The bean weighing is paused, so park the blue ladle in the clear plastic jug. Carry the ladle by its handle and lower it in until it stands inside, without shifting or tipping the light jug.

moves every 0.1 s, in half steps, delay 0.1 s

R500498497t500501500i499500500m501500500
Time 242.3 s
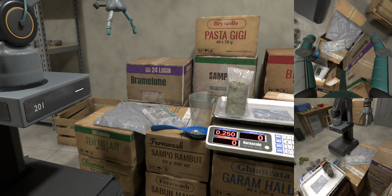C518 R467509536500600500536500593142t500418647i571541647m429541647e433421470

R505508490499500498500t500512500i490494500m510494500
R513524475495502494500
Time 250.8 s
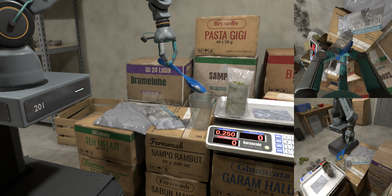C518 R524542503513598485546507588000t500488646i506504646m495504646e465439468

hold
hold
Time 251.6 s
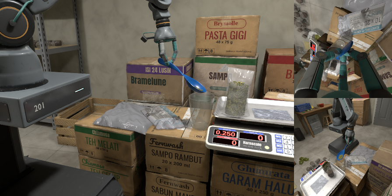C518 R524542503513598485546507588000t500488646i506504646m495504646e465439468

R526500491512496516500
R531500487516496521500
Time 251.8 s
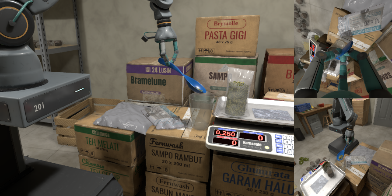C518 R526542502509599487545507589000t500488646i506504646m495504646e467441467

R538504480518494524500
R541504477521494527500
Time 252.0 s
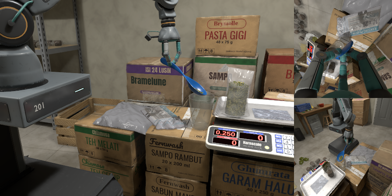C518 R528543501503600492544506590000t500488646i506504646m495504646e471443464

R543510476522494528500
R543512473523494530500
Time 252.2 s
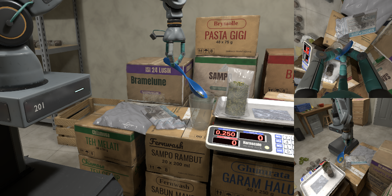C518 R532543500495600498541504591000t500488646i506504646m495504646e477447462

R542518472525494529500
R539524469526494527500
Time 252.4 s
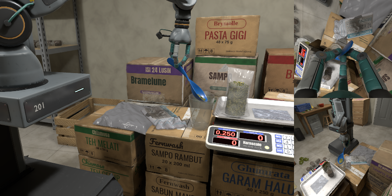C518 R535545498485599505540502592000t500488646i506504646m495504646e482453459

R538532470524496524500
R532542472521496524500
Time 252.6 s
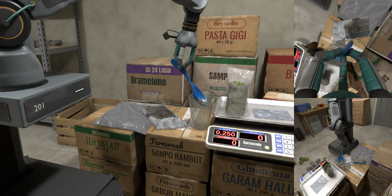C518 R538547495477597512538498592000t500488646i506504646m495504646e487460455

R526552478517498520500
R520558480514498517500
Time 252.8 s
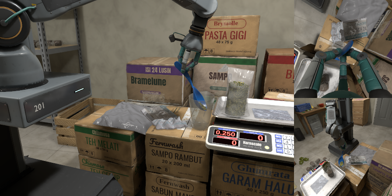C518 R541551493470594517537495593000t500488646i506504646m495504646e492469453

R514554485510500512500
R509546489508500509500
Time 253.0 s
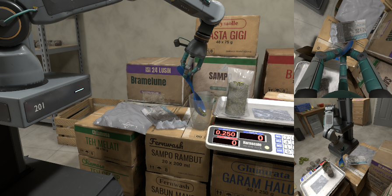C518 R543556492465592521537493593000t500488646i506504646m495504646e495476451

R508536493505500506500
R506528495504500505500
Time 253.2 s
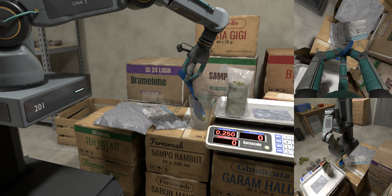C518 R543560491463590523537492592000t500488646i506504646m495504646e496481451

R502520496
R500514497
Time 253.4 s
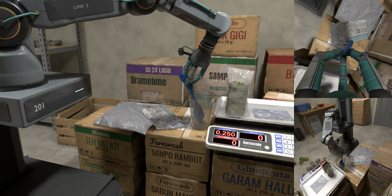C518 R544563491461589524538492592000t500488646i506504646m495504646e497485450

R500506497
hold
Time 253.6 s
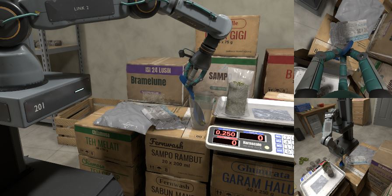C518 R544564490461589524538492592000t500488646i506504646m495504646e497486450

hold
hold
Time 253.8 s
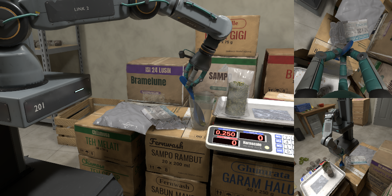C518 R544564490461589524538492592000t500488646i506504646m495504646e497486450

hold
hold
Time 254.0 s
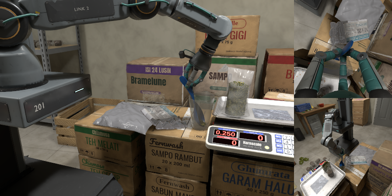C518 R544564490461589524538492592000t500488646i506504646m495504646e497486450

R497498500501500502500
R496498501
